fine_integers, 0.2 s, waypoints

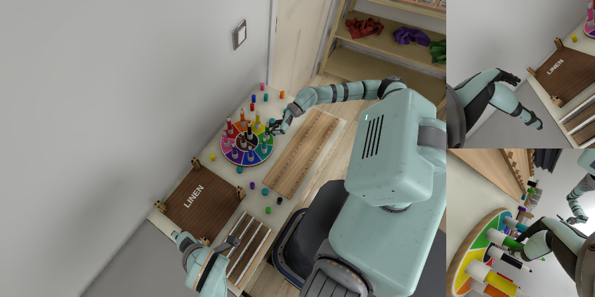R 477 -188 823, 75 43 -49, -50 87 0, 5, tips 14 26 104, 14 50 106, 6 38 53. L 397 328 1006, 0 0 -100, -100 0 0, 81, tips 13 10 103, 18 -89 104, 3 -90 105. Base. Camera 223 294 1684, 37 -32 -87, -80 -59 -12
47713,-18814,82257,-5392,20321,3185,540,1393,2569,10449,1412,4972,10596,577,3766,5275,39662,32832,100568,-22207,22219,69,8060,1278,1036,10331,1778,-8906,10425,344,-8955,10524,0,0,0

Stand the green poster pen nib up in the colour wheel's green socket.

47704,-18808,82287,-5392,20325,3184,0,1529,3590,10149,1486,3987,10277,577,3767,5264,39669,32834,100566,-22208,22221,70,8060,1278,1035,10331,1778,-8906,10425,344,-8955,10524,-10,-2,2
